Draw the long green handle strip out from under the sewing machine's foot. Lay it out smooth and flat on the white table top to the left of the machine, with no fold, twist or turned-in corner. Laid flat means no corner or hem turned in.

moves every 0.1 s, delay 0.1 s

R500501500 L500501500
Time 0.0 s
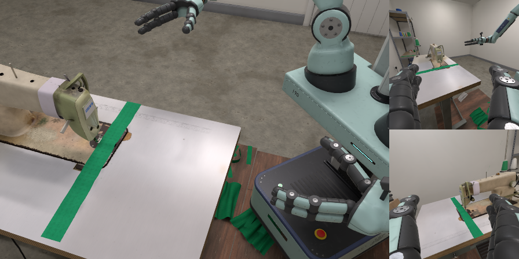C547 R477632482447507416419524553152t500408677i515590678m485590678e569559537 L557639349428507569569496572152t500592677i515409678m485409678e647564335

R499504498501500499500 L494503501500498499500
R497507495504500498500 L484507502499496498500
R495512490507500497500 L471511504498494496500
R493516485509500495500 L460514505497491495500
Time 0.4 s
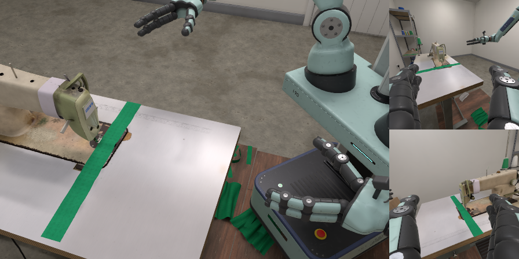C547 R476635479447513416419523554152t500408677i515590678m485590678e569558536 L550642349425510566566495575152t500592677i515409678m485409678e644564336

R492518482510500494500 L453516506497488494500
R491519482511500494500 L451517507496488494500
R491518481511500494500 L451517508496488494500
R492518481511500494500 L451516507496487493500
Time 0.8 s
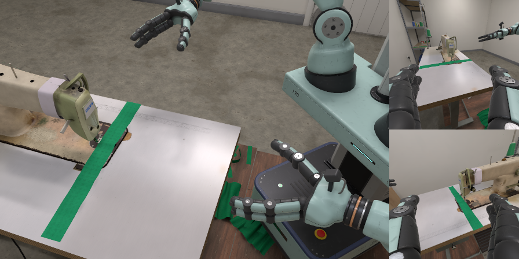C547 R472643472449529419421522557152t500408677i515590678m485590678e567558533 L530648352417519553553494585152t500592677i515409678m485409678e635565339

R492518481512500494500 L451516508496487493500
R491518481512500494500 L451515508496487494500
R491518480511500494500 L451515508496487494500
R491518481511501494500 L451515508496487493500
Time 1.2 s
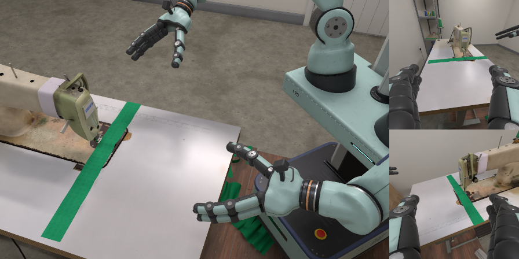C547 R468651464453546425422519560152t500408677i515590678m485590678e564558529 L509655355412529537537494593152t500592677i515409678m485409678e623566345

R492518481511501494500 L450515508496487493500
R492518481511500494500 L450516508496487494500
R491519481512500494500 L450517508496487494500
R491519481512500494500 L451516508496487494500
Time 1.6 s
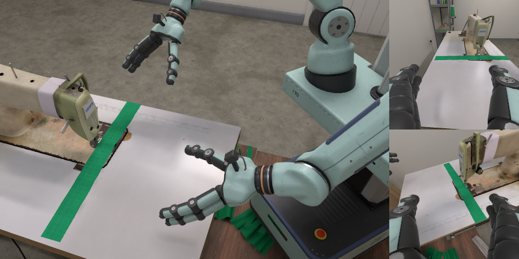C547 R465659456458562433424516563152t500408677i515590678m485590678e559560523 L488662358410539520521496598152t500592677i515409678m485409678e608569354

R491518481511500494500 L450516508496487494500
R491520481511500494500 L450516506496487494500
R491521482511500494500 L450517506496487494500
R492521482511500494500 L450517506496487494500
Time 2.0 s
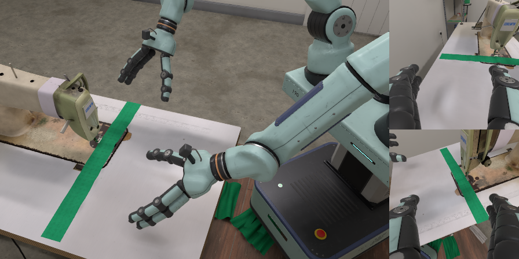C547 R461667448465575444425513565152t500408677i515590678m485590678e552562511 L467669360412547503503500600152t500592677i515409678m485409678e592576370

R493521483511501494500 L450517507496488494500e461529554
R492521484511501495500 L451517506496488494500e463535554
R493520485510500495500 L455516504496489495500e468539545
R494518488509500495500 L461515503497490496500e473539530
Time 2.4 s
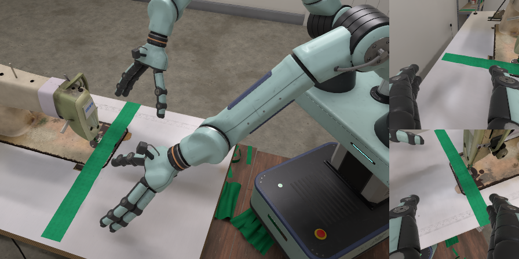C547 R458676442471585456426510567152t500408677i515590678m485590678e547565494 L447676362417555487488505599152t500592677i515409678m485409678e577590388

R495517490509500496500 L465515502497491496500e477540516
R496516491508500497500 L469514501497492496500e480541505
R496515493506500497500 L473514499497493497500e484541497
R496513494505500497500 L476513497498493498500e486543493
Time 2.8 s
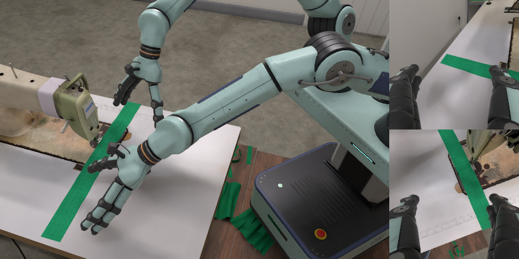C547 R456683439476591465426507567152t500408677i515590678m485590678e543570482 L434682362423559476478509597152t500592677i515409678m485409678e569607390

R497511495505500498500 L480512496498494498500e489543492
R498510496504500498500 L484511496498496499500e491540494
R499506497503500499500 L491506496499498500500
L497502499500499500500
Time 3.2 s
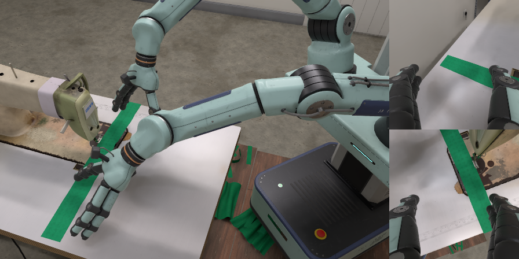C547 R455686437479593471427505568152t500408677i515590678m485590678e542574476 L427687361426561470472512595152t500592677i515409678m485409678e565623387

hold
L500501500
hold
hold
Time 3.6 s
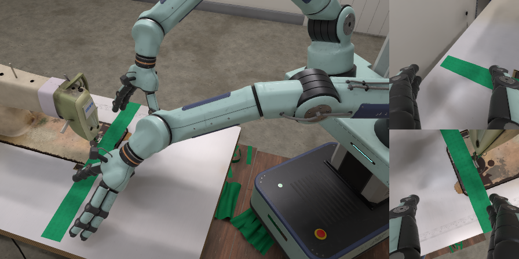C547 R455686437479593471427504568152t500408677i515590678m485590678e542574475 L427686360426561470471512595152t500592677i515409678m485409678e565624387

hold
R501509500 L501508500
R502517500 L503516500
R502521500 L502521500
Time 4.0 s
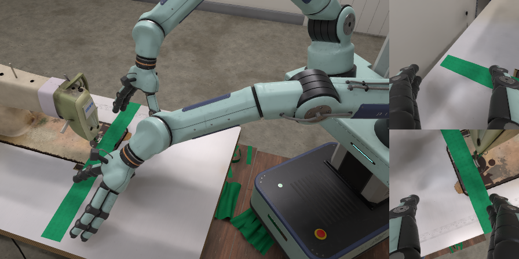C547 R455689437479593471427504568152t500408677i515590678m485590678e541575475 L428689360426561470471512595152t500592677i515409678m485409678e564625387

R501519501 L501519500
R501515500 L501516499
R500511500 L500512500
R501508500 L500507500
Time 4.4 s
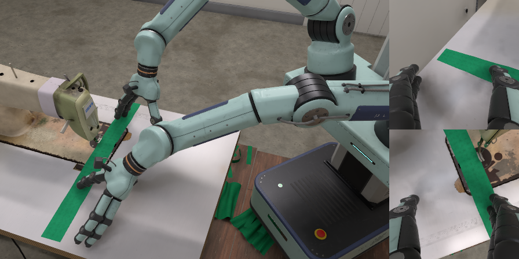C547 R455695437478593471426503568152t500408677i515590678m485592677e539577475 L428695360426560470471511595152t500592677i515409678m485409678e564628387

hold
Rm500497501
hold
Rm500496502 L501506500
R503505499498501497500 L505505498499500498500
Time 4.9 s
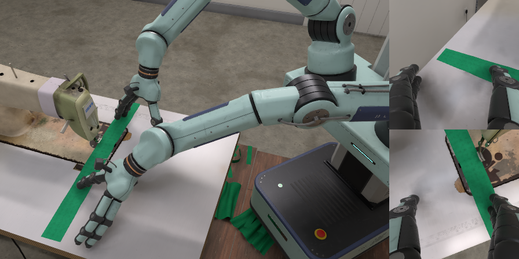C547 R455695437477593472426502568152t500408677i515590678m485593677e539577474 L428695360426560471471510595152t500592676i515409678m485409678e564628387

R507504497498502497500m500496502 L511504496499500496500
R512504494498503498500m500494503 L517503492499500494500
R515503491498504498500 L523502490500500492500
R518503489499505497500m500492504 L530502487501499491500t500498501
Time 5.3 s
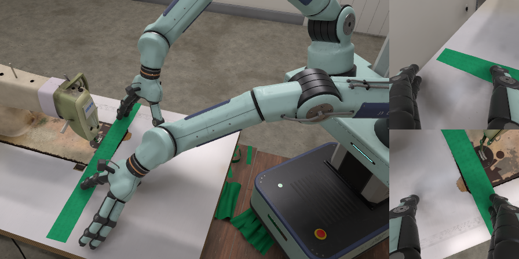C547 R458695436476593473428503570152t500408677i515590678m485595676e542575473 L433695358428564472471510595152t500593676i515409678m485409678e566619384

R521503487499506497500m500491504 L534502486502499490500
R523504486499507498500 L536502485503500489500t500497501
R524504485499507498500m500491503 L536503485503500488500e514474479
R523504486499506497500m500491503 L537503485503499488500e514477478
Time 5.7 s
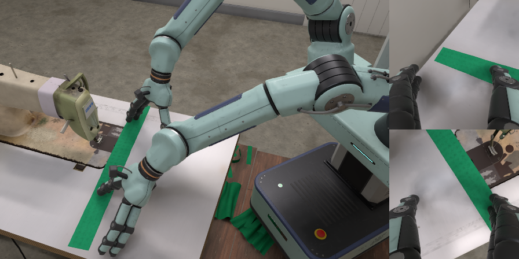C547 R467695430475594475435503576152t500408677i515590678m485593678e548571467 L447695353438574474472510595152t500593676i515409678m485409678e571606376

R523504486499506497500 L537503485503499489500e516480473
R522505486499507497500 L537503485503500489500e515484472
R523505484499507498500 L536503485503500489500e516486475
R522505485498507498500 L536503486502500488500t500497502e517489474
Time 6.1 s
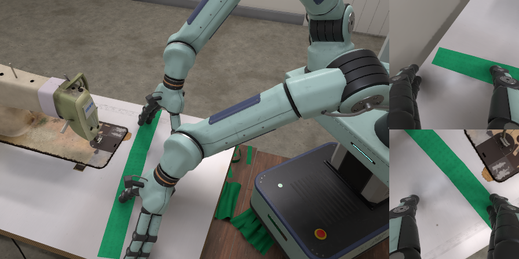C547 R475695424474594478442503581152t500408677i515590678m485591678e555568460 L462695347449583478472508596152t500593676i515409678m485409678e578598365

R522504486498506498500 L536503486502499489500e516491474
R520504487499505497500 L532503487502499490500e513493480
R516505489499505497500 L526503489502500491500e510495486
R512505491498504498500m500493502 L519503492501500493500t500497501e507498490
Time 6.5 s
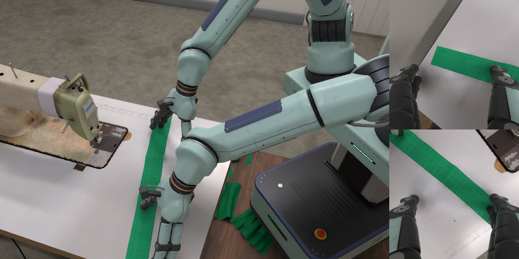C547 R484695419473594481448503585152t500408677i515590678m485590678e562567453 L476695342461590481472508596152t500592677i515409678m485409678e584594356

R509504494498503498500 L514503494501500495500t500497501e505499492
R506504497 L508504497e502500495
L503503498499500498500
Lt500498500
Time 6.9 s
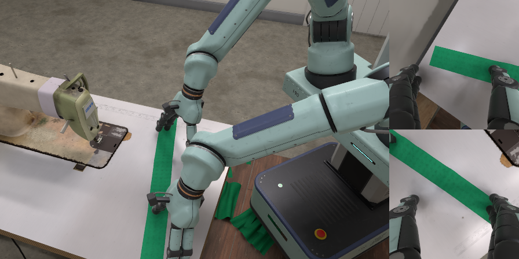C547 R486695417473594482451503587152t500408677i515590678m485589678e564567451 L481695340465592483472507596152t500591677i515409678m485409678e586594353

Lt500499500
R501504499m500495502
R501498500 L500497499
R502490500 L500489500
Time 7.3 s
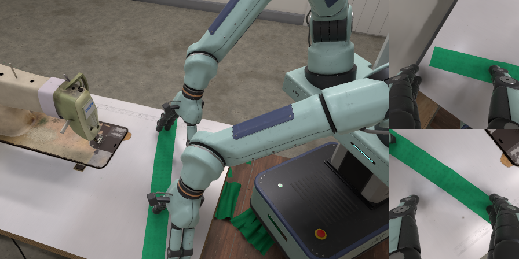C547 R487694417473595482451503587152t500408677i515590678m485588679e564566451 L482695340466592483472507596152t500591677i515409678m485409678e586594353

R503480501m500498502 L502478501
R505471504m500504499 L506470503t500501500e512484498
R511464508m500505498 L512464504e519479494
R517460510m500504498 L519461506
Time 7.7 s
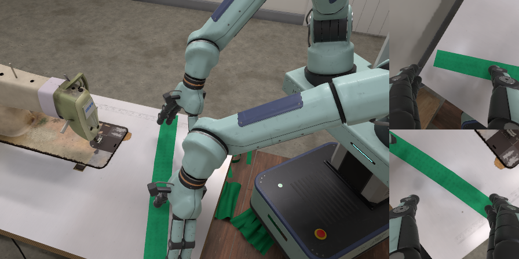C547 R489683419474594480451505587152t500408677i515590678m485588679e571560456 L484683341466592482472509596152t500591677i515409678m485409678e591587353

R522461514 L525461508t500501500
R525465517 L529465510
R523475515 L526474509
R518484511 L520483507
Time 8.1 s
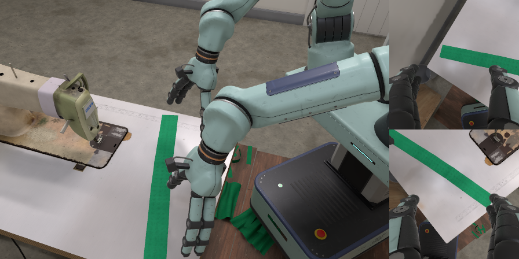C547 R499668425474594479451506587152t500408677i515590678m485590678e583550465 L495668344465592482472509596152t500592677i515409678m485409678e603574353

R510493506 L511493503
hold
L500502500
hold
